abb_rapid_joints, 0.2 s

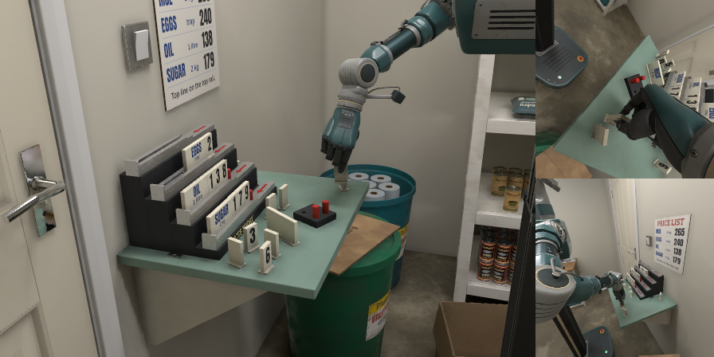R joints 12 72 -53 120 61 -43 -51, 327 -226 879, 21 -25 -95, 2 97 -25, 0, tips 15 34 124, 17 53 125, 6 44 68, -10 40 61, -21 40 55. Torso joints 844. Base. Camera 128 951 1331, 29 -88 -37, -95 -30 -4
MoveAbsJ [11.6,72.1,-53.2,120.5,61.2,-43.5,-51.4], vmax, fine, tool0;
g_MoveTo 0.0;
Set_thumb [14.9,34.1,124.1];
Set_index [17.2,53.2,125.5];
Set_middle [6.5,44.0,68.2];
Set_ring [-9.7,40.2,60.9];
Set_little [-21.0,39.8,54.7];
Set_torso [844.0];
Set_base [0.0,0.0,0.0];

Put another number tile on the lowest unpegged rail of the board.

MoveAbsJ [14.5,68.8,-48.7,120.4,58.6,-47.5,-35.2], vmax, fine, tool0;
Set_thumb [16.1,44.6,121.1];
Set_index [18.6,42.3,121.3];
Set_middle [6.5,44.0,65.6];
Set_ring [-9.7,40.7,58.2];
Set_little [-20.9,40.0,53.4];
Set_base [0.1,0.1,0.0];
